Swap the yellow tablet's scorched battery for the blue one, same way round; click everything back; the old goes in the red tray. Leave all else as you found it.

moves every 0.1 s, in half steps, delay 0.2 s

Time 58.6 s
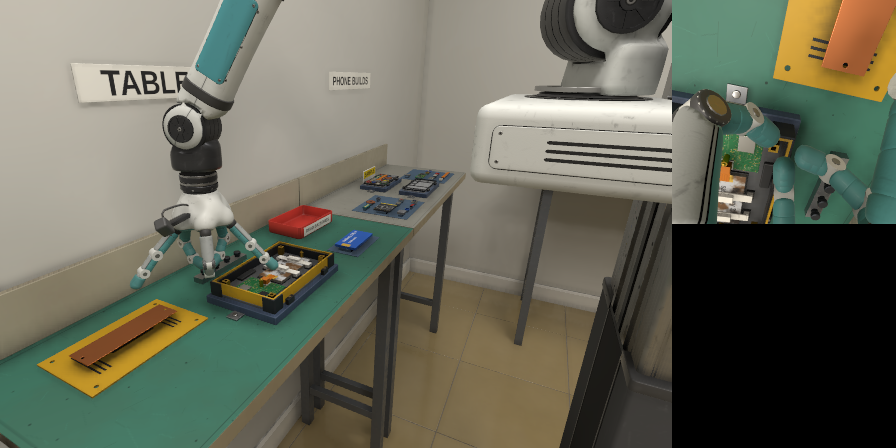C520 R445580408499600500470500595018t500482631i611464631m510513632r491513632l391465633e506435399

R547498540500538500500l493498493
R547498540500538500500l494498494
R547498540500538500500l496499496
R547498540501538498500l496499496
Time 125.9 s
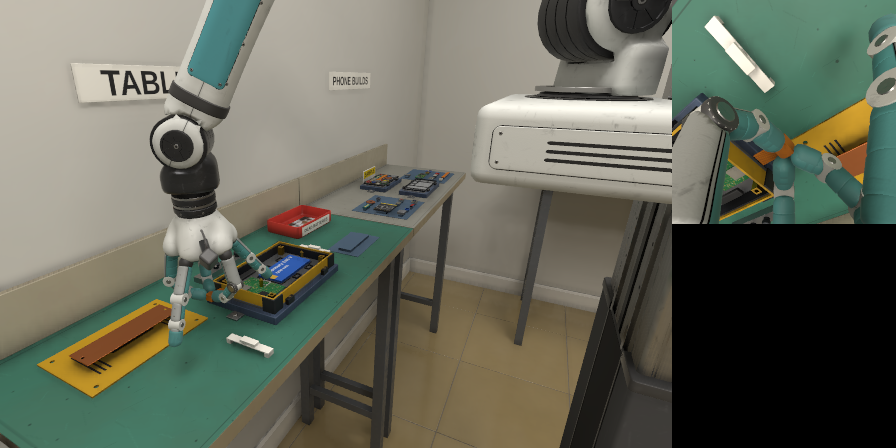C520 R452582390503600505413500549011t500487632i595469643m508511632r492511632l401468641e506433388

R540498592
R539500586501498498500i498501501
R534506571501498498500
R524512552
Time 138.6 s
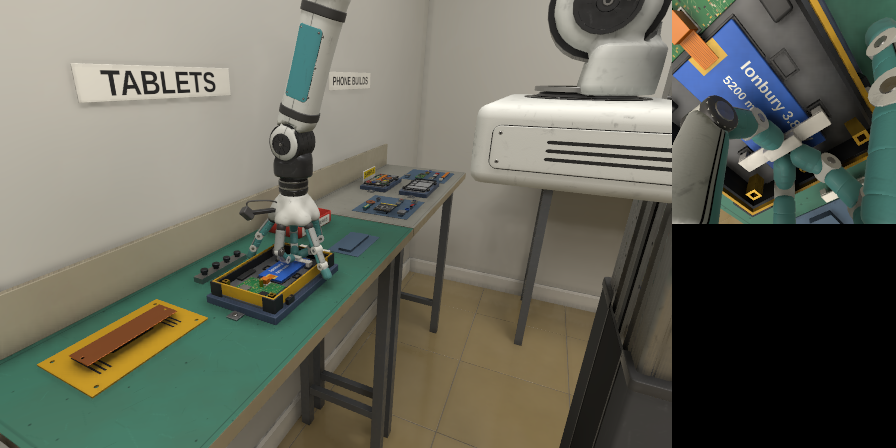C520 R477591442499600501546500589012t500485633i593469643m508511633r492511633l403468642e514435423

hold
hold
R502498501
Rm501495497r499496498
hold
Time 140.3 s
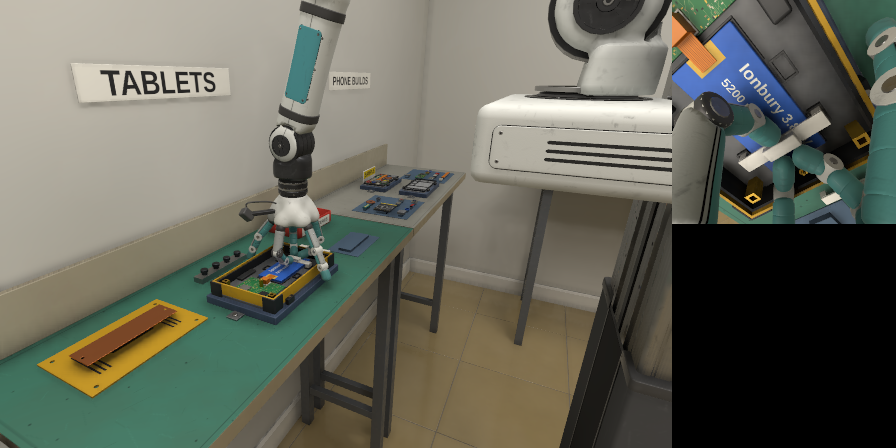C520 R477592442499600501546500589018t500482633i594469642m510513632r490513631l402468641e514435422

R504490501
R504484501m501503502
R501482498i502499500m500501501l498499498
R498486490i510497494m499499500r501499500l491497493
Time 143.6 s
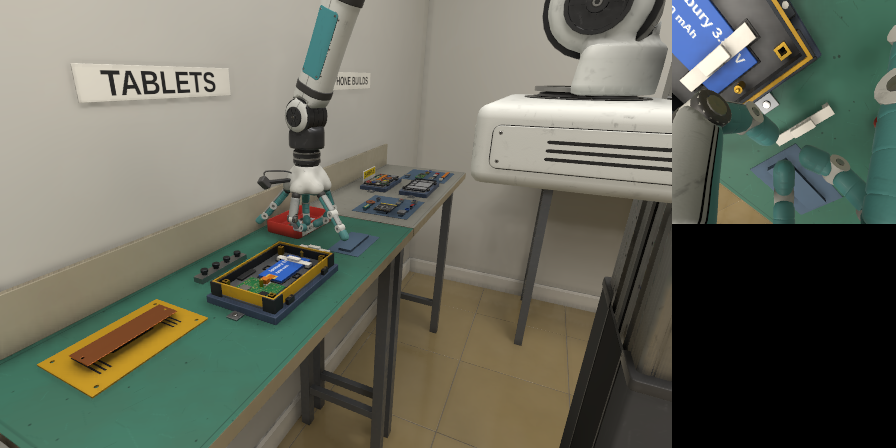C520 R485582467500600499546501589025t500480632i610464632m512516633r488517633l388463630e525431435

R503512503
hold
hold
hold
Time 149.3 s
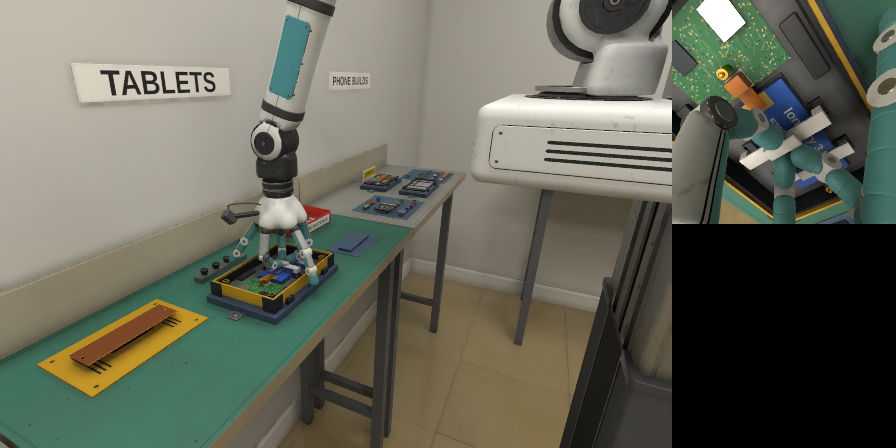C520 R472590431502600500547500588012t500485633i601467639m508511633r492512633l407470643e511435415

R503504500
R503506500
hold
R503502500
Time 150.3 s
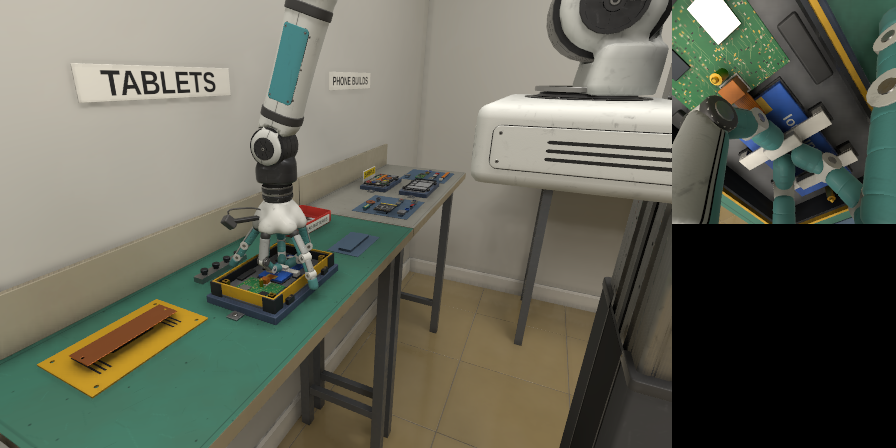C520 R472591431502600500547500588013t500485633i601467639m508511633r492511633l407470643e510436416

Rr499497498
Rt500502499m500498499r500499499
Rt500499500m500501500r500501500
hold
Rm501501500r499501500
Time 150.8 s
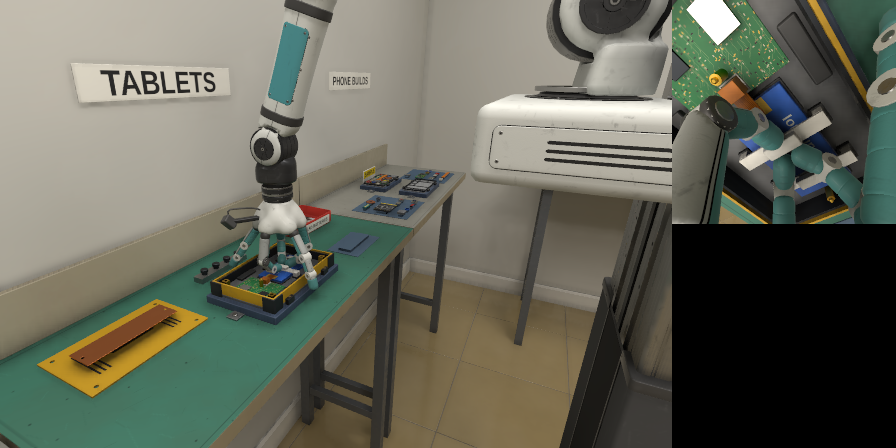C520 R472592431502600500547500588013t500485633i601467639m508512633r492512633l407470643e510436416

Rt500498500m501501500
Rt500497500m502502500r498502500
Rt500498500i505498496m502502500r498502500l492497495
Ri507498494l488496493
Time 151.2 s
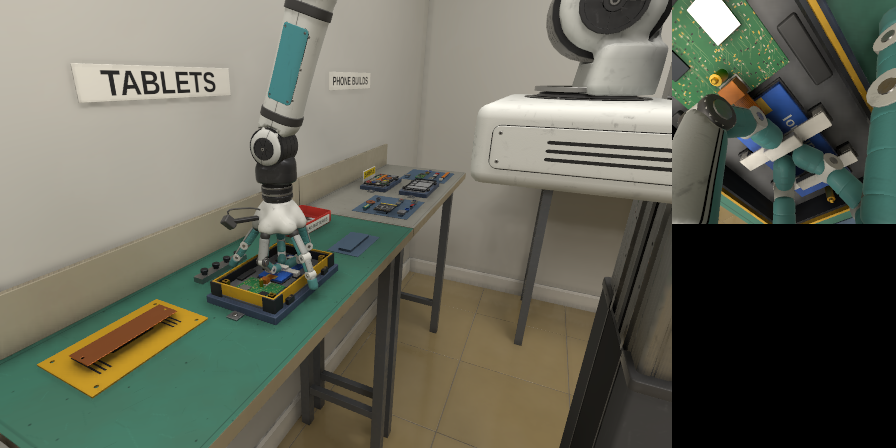C520 R472592431502600500547500588017t500483633i601467639m509513633r491513633l407470643e510436416

R503494500i507498494l488496492
R503486500i507498494l490497492
R501482498i506498495l492497493
R501484496l494498495
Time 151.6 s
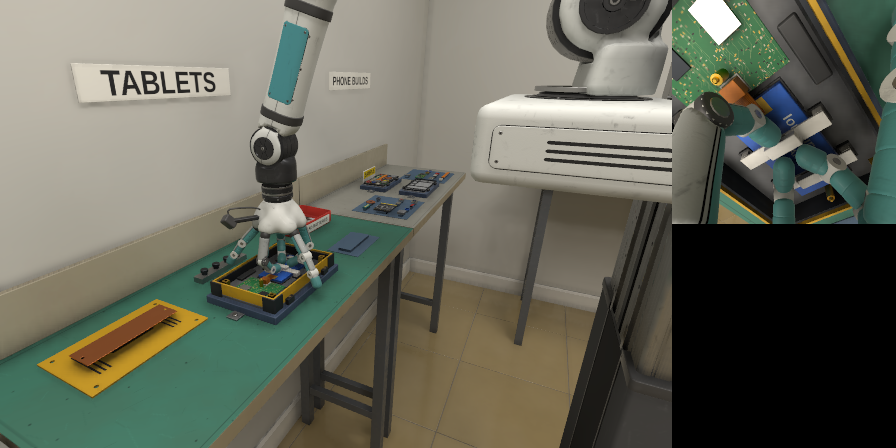C520 R472590431502600500547500588020t500482633i608465633m511514633r489515633l394466635e511435416

R496490489500498503500
R493496481l498499498
R494502482500498503500
R498508490
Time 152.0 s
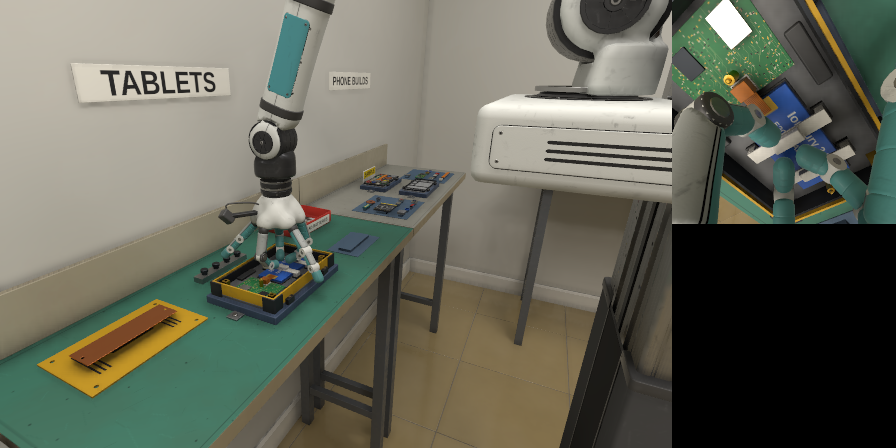C520 R470589428500600500546500589020t500482633i613463629m511514633r489515633l388463630e511433414

R501510498
R502512501
R502512501
R502516501
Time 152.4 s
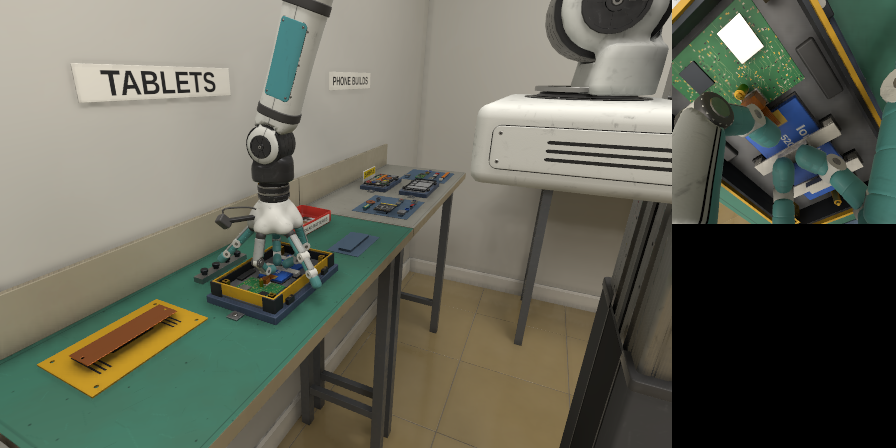C520 R470590428500600500546500589019t500482633i613463630m510513632r489514632l388463629e510435413

R501520498m501502502r501502502
R504522498
R504522498m503504505r499504505
Rm503505506r499505506
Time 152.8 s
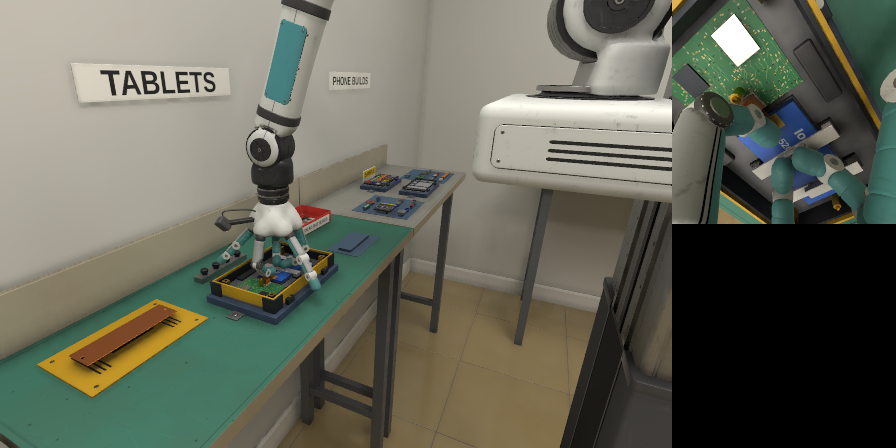C520 R470591428500600501546500589016t500482633i613463630m509512629r490512628l388463629e509436413

Rm503506507r499506507
Rm504507508r498507508
Rm504507509r498508509
Rm504508510r498508510
Rm505508510r498509510
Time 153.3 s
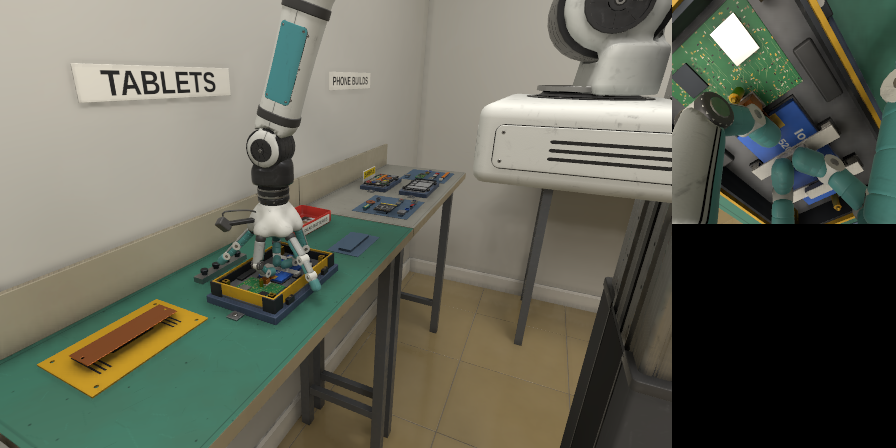C520 R470591428500600501546499589016t500482633i613463630m509512629r490512629l388463629e509436413

R504512498m506509510r497509510
R504498498r497510510
R503472500m506509509
R503446500m506508507
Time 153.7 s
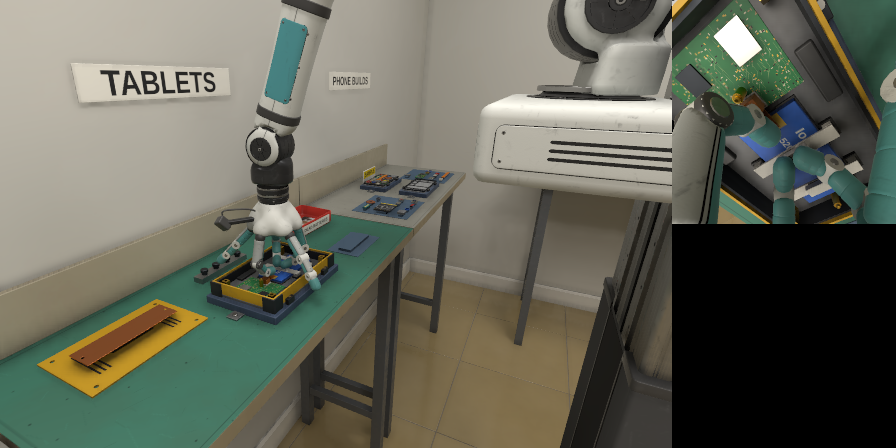C520 R469590427500600501546499589021t500482633i613463630m510516635r491516635l388463629e510435413

R494440492499496502500t500497500m503503499r497503500
R481454479500492500500t500493500m501500494r497500495
R468474470500482500500t500490500m502502494r496502494
R462488467500472500500t500489500m504505496r495505496
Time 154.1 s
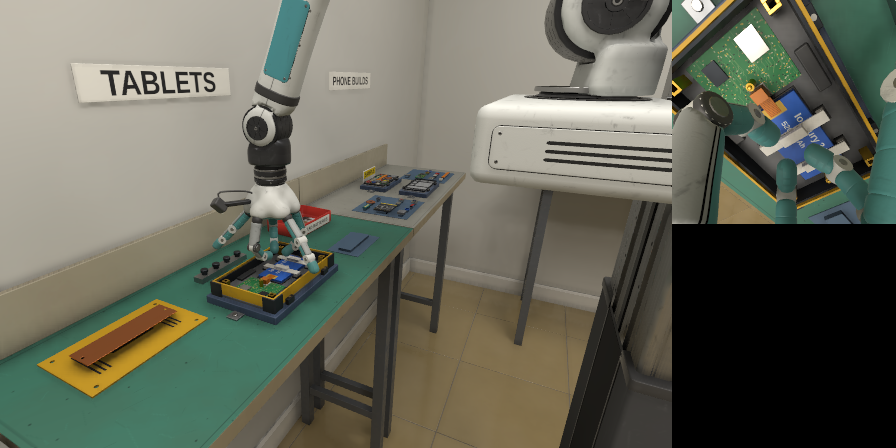C520 R466579424500600500542500591033t500477633i613463630m515521635r486521636l388463629e513428410

R461494466500464500500t500489504m506508503r494508502
R461496466500462500500t500490507m507509507r493509507
R463498466500462500500t500494506
R463500466500462500500
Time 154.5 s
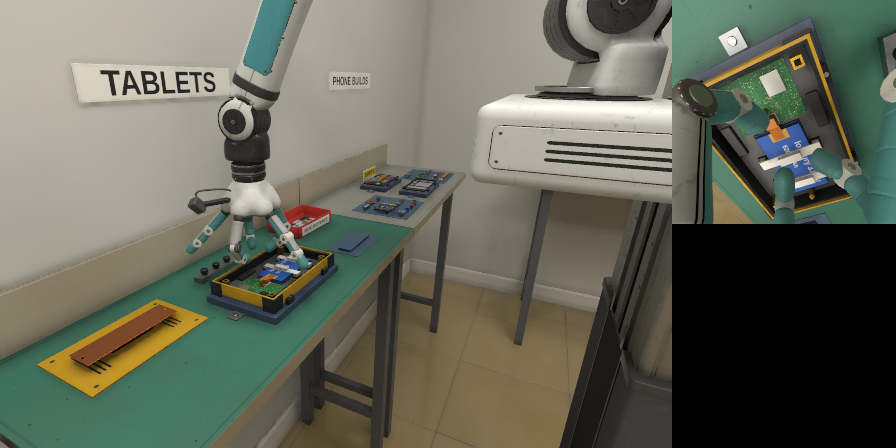C520 R458578418500600501520499598053t500465637i613463630m520528637r480528637l388463629e511429404

R463498466499462502500r499501501
R462498465499462502500
R462498465500462500500
R461498466500462500500
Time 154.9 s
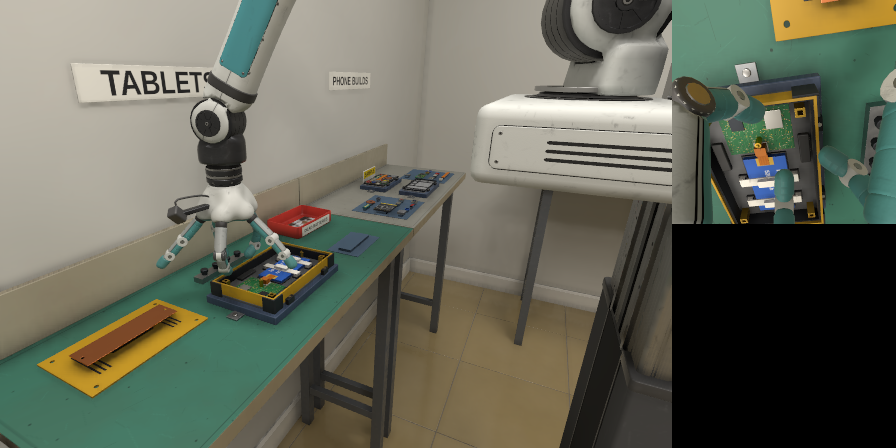C520 R449579409500600500488500599060t500463640i613463630m523531640r478531640l388463629e508432400

R462500467500462500500t500499500
R463500466499464502500
R462498465499464502500
R462498465500462500500
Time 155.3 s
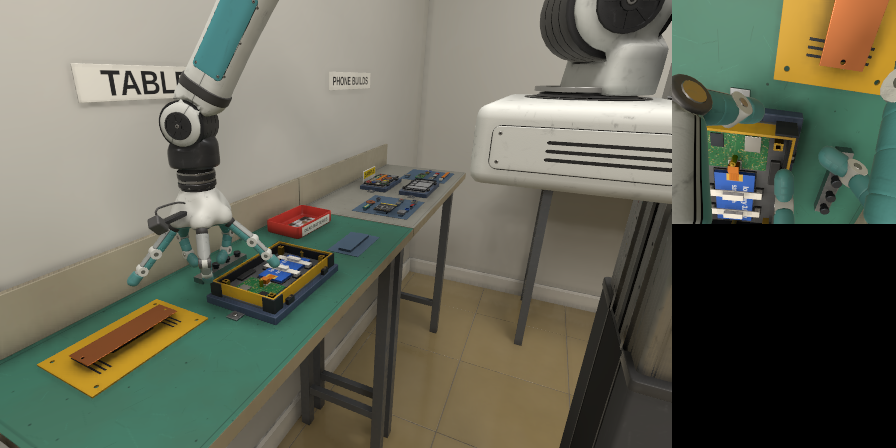C520 R441579403500600500464500593061t500462640i613463630m523531640r478531640l388463629e505436395

R463498466500462500500
R463498466499462502500
R461496466499462502500
R462498465500462500500
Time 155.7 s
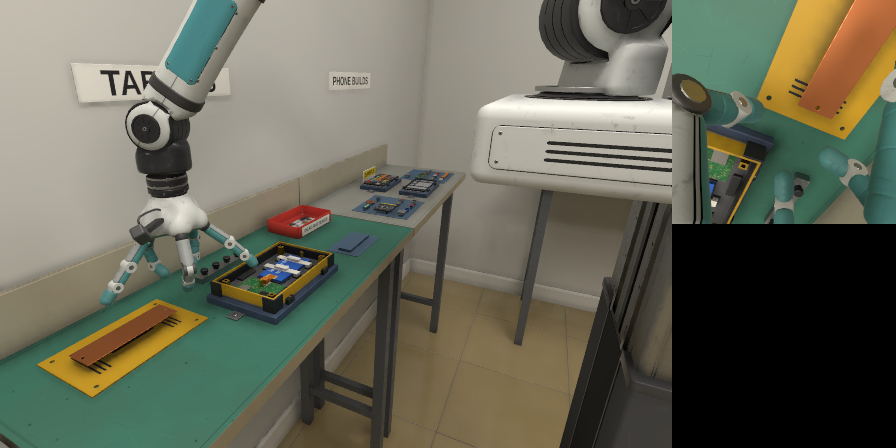C520 R432579395500600500439500579061t500462640i613463630m523531640r478531640l388463629e502441391

R461498466500462500500
R463500466500462500500
R463504466499466502500
R463508466499472502500
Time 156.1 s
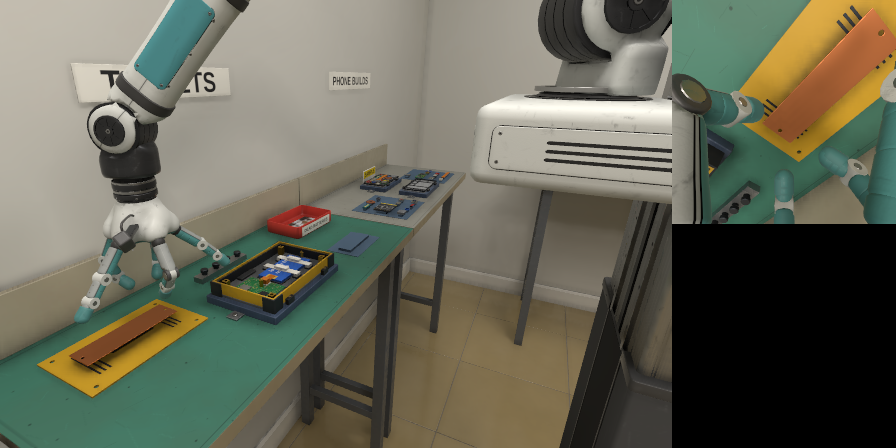C520 R423579388501600500419500559061t500462640i613463630m523531640r478531640l388463629e499448387

R471512472500482500500
R480516483500492500500
R491514492
hold
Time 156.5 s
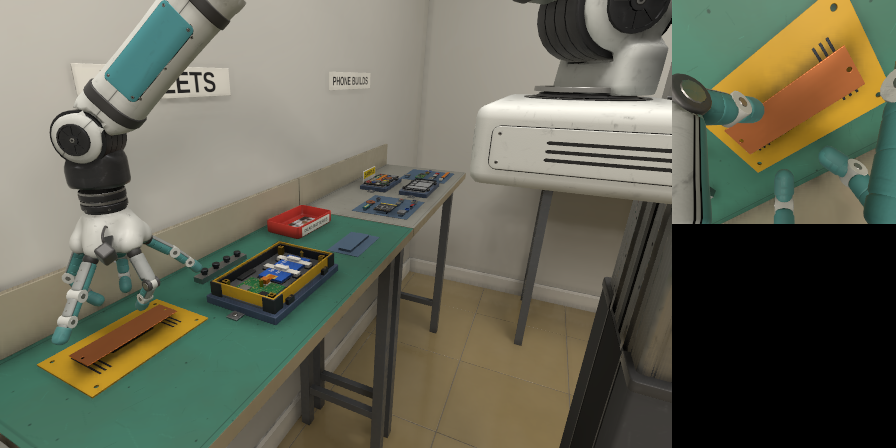C520 R416582382501600500411500546061t500462640i613463630m523531640r478531640l388463629e496456384

R503498500
hold
hold
hold
hold
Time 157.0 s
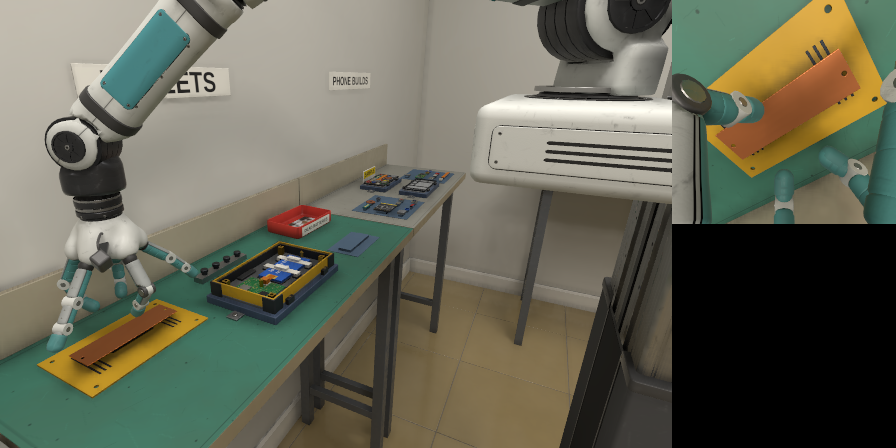C520 R416583381500600500411500546061t500462640i613463630m523531640r478531640l388463629e496457384

R503496503
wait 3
R503510500
R503522500500498500500
R503534500
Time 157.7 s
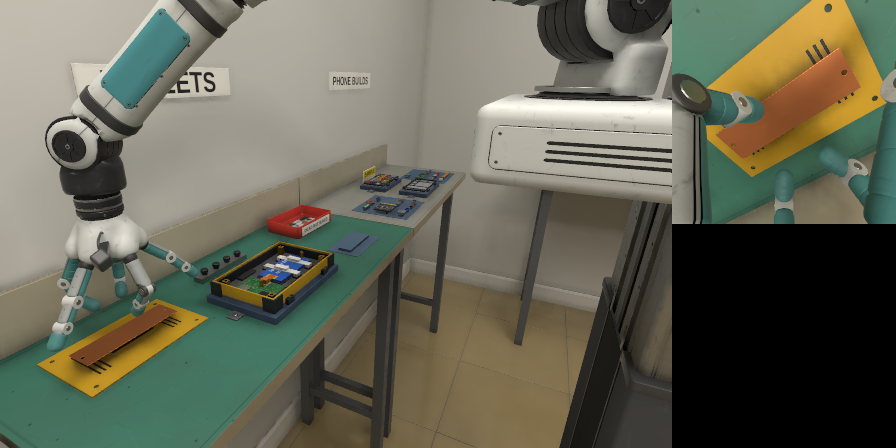C520 R416583382500600500411500547061t500462640i613463630m523531640r478531640l388463629e496457384

R502540501
R502536501
R503528500
R503518500
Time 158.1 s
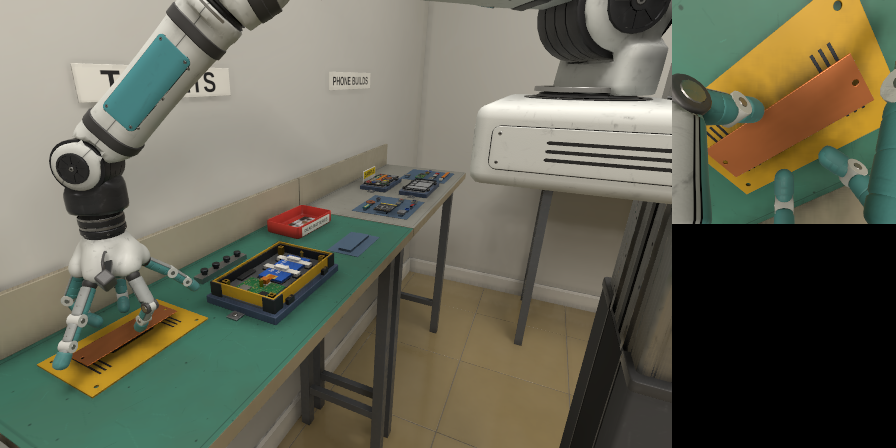C520 R415592382501600500411501546061t500462640i613463630m523531640r478531640l388463629e495464384

R504514501t500502498m499498498r501498498
R502506501t500506494m497495494r503496494
Rt500505494r503496494
R502500501m497496495r503496495
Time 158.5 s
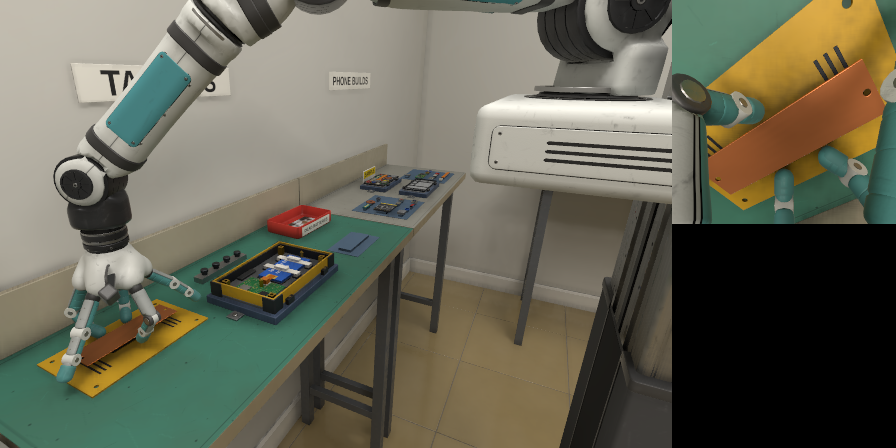C520 R416595381501600500411500546056t500464637i613463630m521529638r479529638l388463629e494467384

Rm497497497r503496497
R504498501t500501499m497497499r503496499
Rt500502499m497497499
Rt500498503m500499500r500499500
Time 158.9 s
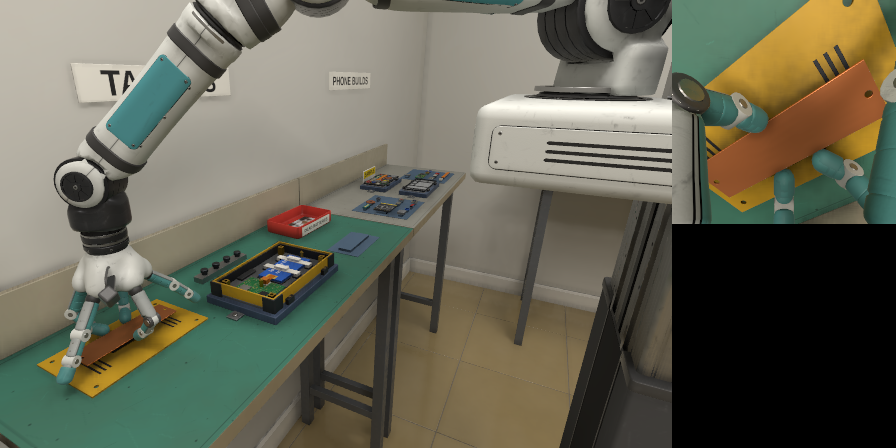C520 R415595382500600500411500546047t500467633i613463630m518525633r482525633l388463629e494467384

Rt500501502i499500501m500498499r501498499l501501502
Rt500502501i496501503m500498499r501498498l503502503
Rt500504498i495502505m499497499r502497499l506502505
Rt500504497i495502505r501497499l506502505
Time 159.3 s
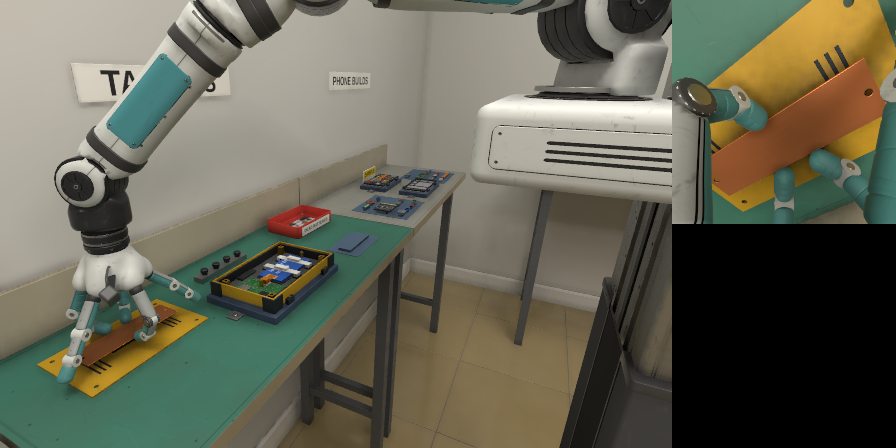C520 R416595382500600500411500546045t500467635i611464631m517524632r483524633l388464630e494467384

Ri494502505l506502505
Ri497501503l506502504
Rt500502499l506502504
Ri501500499l506502504
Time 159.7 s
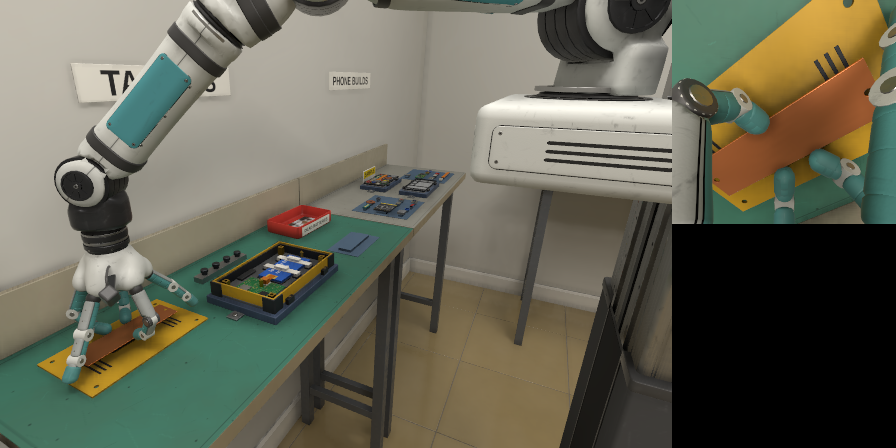C520 R416595381501600500411500546043t500469633i604466637m517524633r483523633l396466636e494467384

R503496500
R503494500i499500501l503501502
R502490501i497501502
R502486501
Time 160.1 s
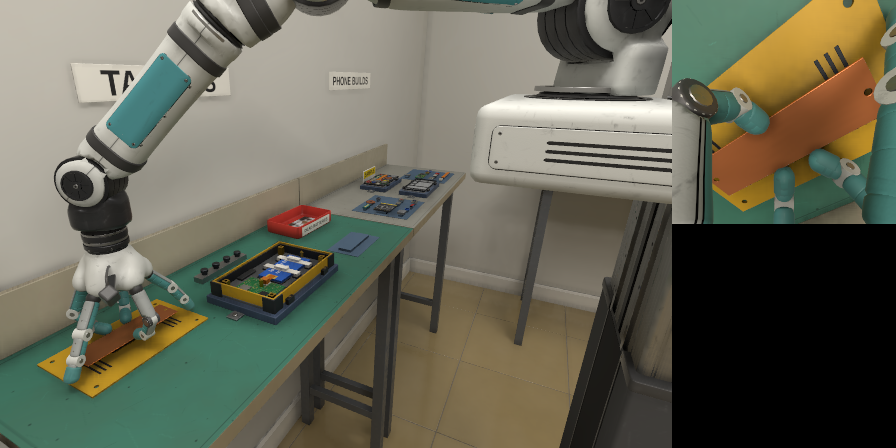C520 R416595381501600500411501546043t500468634i604466637m517523633r483523633l402468640e494467384

R502484501i499500500
R503480500i499500501
R504466501i497501501
R505452504i498501501
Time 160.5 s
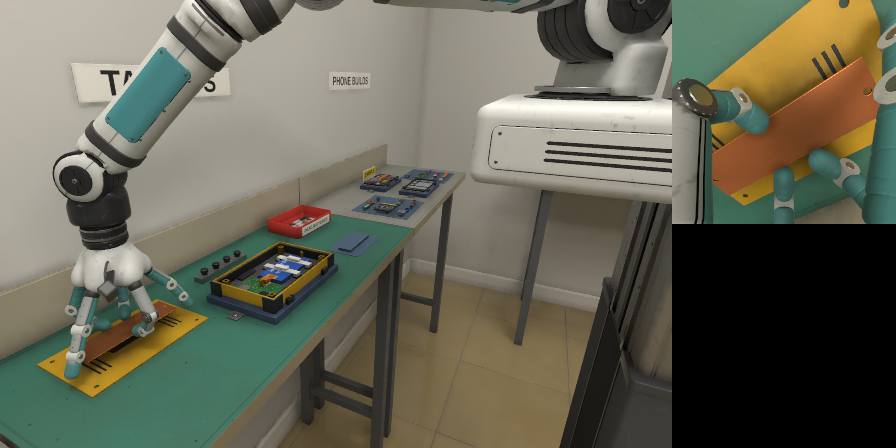C520 R416592381500600500411500546043t500468634i602467638m517523633r483523633l402468640e495465384

R515446516
R533448529i499500501
R555464550
R572482567
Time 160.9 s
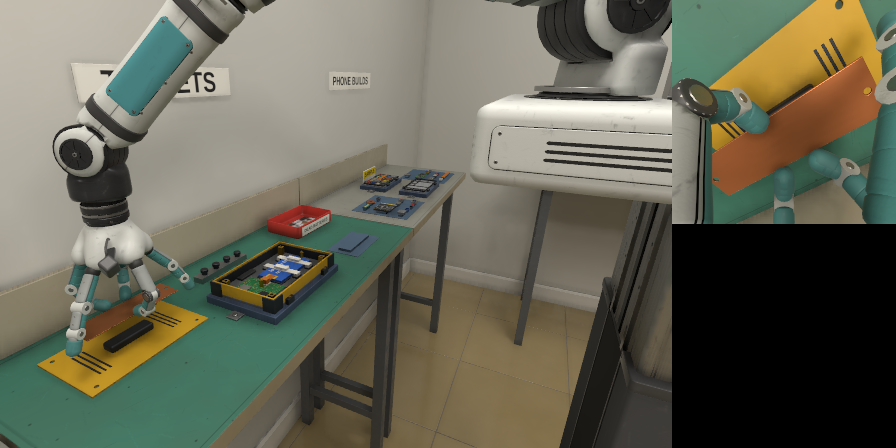C520 R420581385500600500411500546043t500468634i599468640m517523633r483523633l402468640e497454385

R582494576500500500500
R582496576
R582498576
R582498576
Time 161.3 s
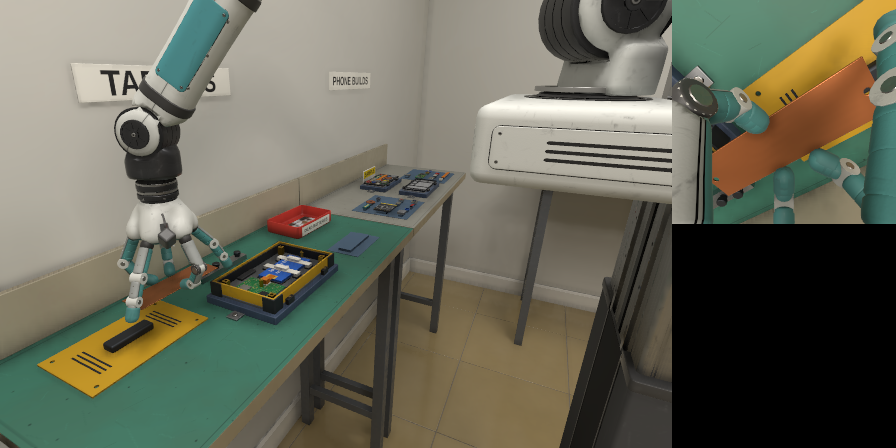C520 R437581401500600500411500546043t500468634i598468641m517523633r483523633l402468640e502441394

R582496576
R582496576
R582498576
R582500576
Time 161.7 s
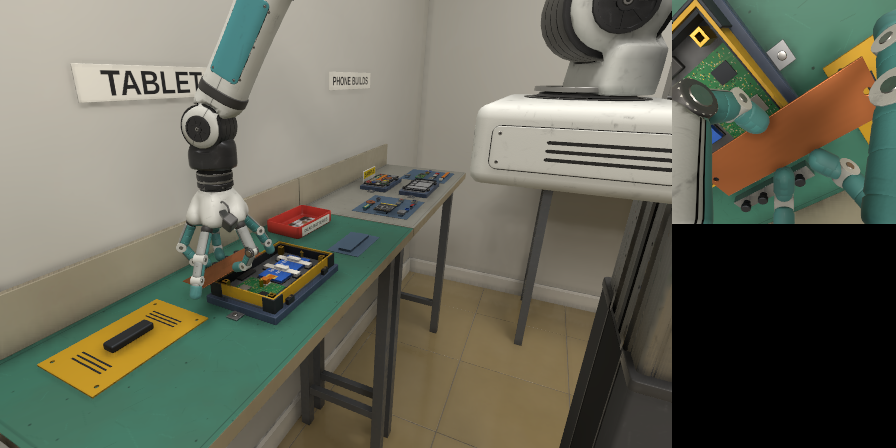C520 R452580415500600500411500546043t500468634i598468641m517523633r483523633l402468640e508433403

R576504571
R569510561
R544516541
R521522521
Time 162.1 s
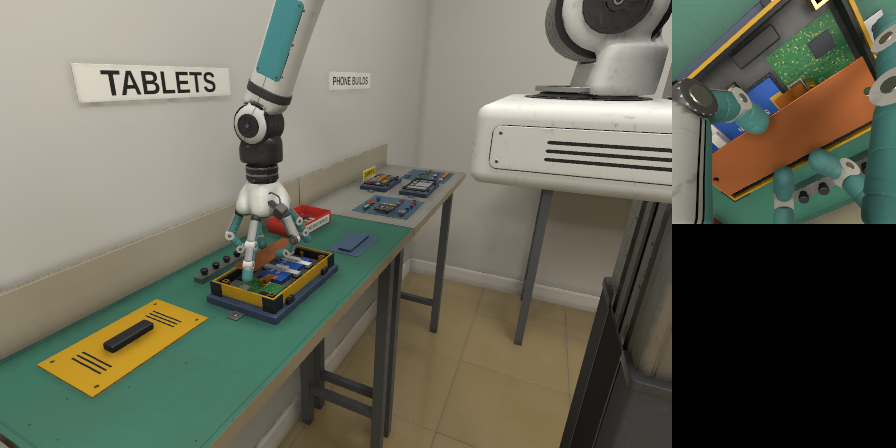C520 R468582430500600500411500546043t500468634i598468641m517523633r483523633l402468640e513429413

R508516507
hold
hold
hold
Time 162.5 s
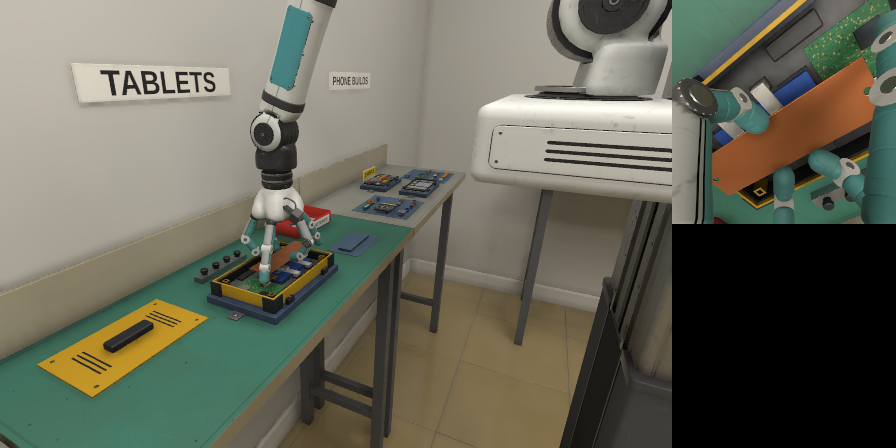C520 R471585433500600500411500546043t500468634i598468641m517523633r483523633l402468640e513431415

R503506500498498496500
R500514500497498495500
R500518500
R502514501498500499500
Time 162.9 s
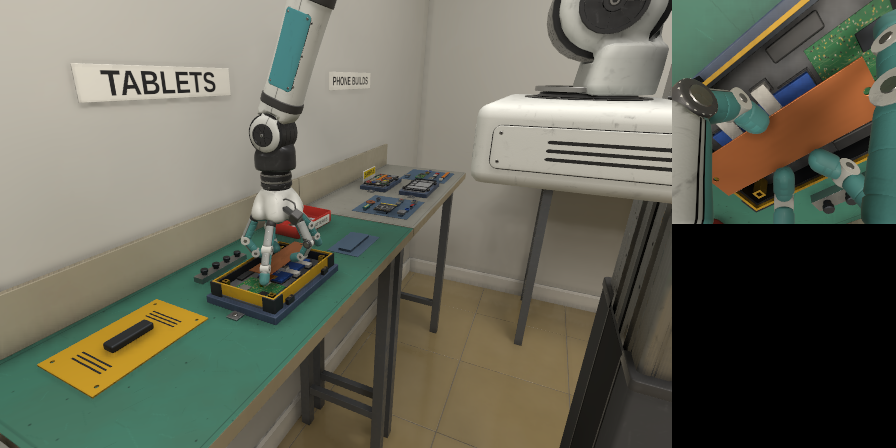C520 R471587432502600499411503545043t500468634i598468641m517523633r483523633l402468640e512433416

R503508503
R502504501
R503504500
R503502500
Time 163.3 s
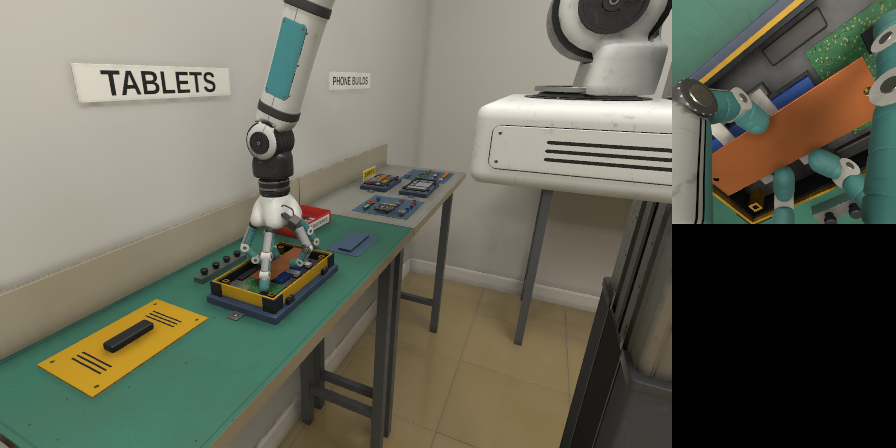C520 R471590433503600498411504545043t500468634i598468641m517523633r483523633l402468640e511435416

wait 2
R502500501t500501499m500499500r500499500
Rt500500499m500499500r500499500
Rt500499501m500501500r500501500
Rm501501500r499501500
